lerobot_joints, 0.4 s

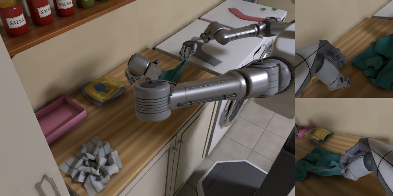R joints 40 56 -54 122 52 -39 72, 587 -80 118, -17 64 -75, 97 26 0, 0, tips 19 51 131, 27 61 136, 6 57 134, -11 54 132. L joints 67 82 -84 122 59 -35 58, 615 280 143, -6 -20 -98, -96 29 0, 38, tips 14 -23 134, 25 -78 135, 7 -78 136, -12 -79 131. Torso joints 767. Base. Camera -68 975 915, 50 -55 -67, -75 -67 0
{"right_j1.pos": 40.2, "right_j2.pos": 56.4, "right_j3.pos": -53.9, "right_j4.pos": 121.7, "right_j5.pos": 52.2, "right_j6.pos": -39.3, "right_j7.pos": 71.5, "right_grip.pos": 0, "right_thumb_x.pos": 18.8, "right_thumb_y.pos": 50.6, "right_thumb_z.pos": 131.1, "right_index_x.pos": 26.5, "right_index_y.pos": 61.4, "right_index_z.pos": 136.0, "right_middle_x.pos": 6.2, "right_middle_y.pos": 57.0, "right_middle_z.pos": 133.8, "right_ring_x.pos": -10.9, "right_ring_y.pos": 54.0, "right_ring_z.pos": 131.6, "left_j1.pos": 67.2, "left_j2.pos": 82.0, "left_j3.pos": -83.5, "left_j4.pos": 121.8, "left_j5.pos": 59.1, "left_j6.pos": -34.5, "left_j7.pos": 58.3, "left_grip.pos": 37, "left_thumb_x.pos": 14.1, "left_thumb_y.pos": -23.5, "left_thumb_z.pos": 134.3, "left_index_x.pos": 25.0, "left_index_y.pos": -78.0, "left_index_z.pos": 135.4, "left_middle_x.pos": 6.5, "left_middle_y.pos": -78.0, "left_middle_z.pos": 135.6, "left_ring_x.pos": -11.5, "left_ring_y.pos": -79.0, "left_ring_z.pos": 131.4, "t1.pos": 767.0, "forward.pos": 0.0, "left.pos": 0.0, "turn_left.pos": 0.0}

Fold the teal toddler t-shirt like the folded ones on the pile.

{"right_j1.pos": 43.1, "right_j2.pos": 55.9, "right_j3.pos": -54.6, "right_j4.pos": 116.9, "right_j5.pos": 57.0, "right_j6.pos": -37.8, "right_j7.pos": 67.8, "right_grip.pos": 0, "right_thumb_x.pos": 21.8, "right_thumb_y.pos": 78.5, "right_thumb_z.pos": 115.0, "right_index_x.pos": 20.6, "right_index_y.pos": 37.3, "right_index_z.pos": 124.8, "right_middle_x.pos": 5.8, "right_middle_y.pos": 49.6, "right_middle_z.pos": 129.5, "right_ring_x.pos": -10.9, "right_ring_y.pos": 53.9, "right_ring_z.pos": 131.6, "left_j1.pos": 69.3, "left_j2.pos": 78.1, "left_j3.pos": -83.7, "left_j4.pos": 116.3, "left_j5.pos": 63.9, "left_j6.pos": -34.7, "left_j7.pos": 54.0, "left_grip.pos": 37, "left_thumb_x.pos": 14.5, "left_thumb_y.pos": -23.9, "left_thumb_z.pos": 134.3, "left_index_x.pos": 24.9, "left_index_y.pos": -77.8, "left_index_z.pos": 135.4, "left_middle_x.pos": 6.5, "left_middle_y.pos": -78.0, "left_middle_z.pos": 135.6, "left_ring_x.pos": -11.5, "left_ring_y.pos": -78.3, "left_ring_z.pos": 131.3, "t1.pos": 766.9, "forward.pos": -25.9, "left.pos": 2.2, "turn_left.pos": 0.3}
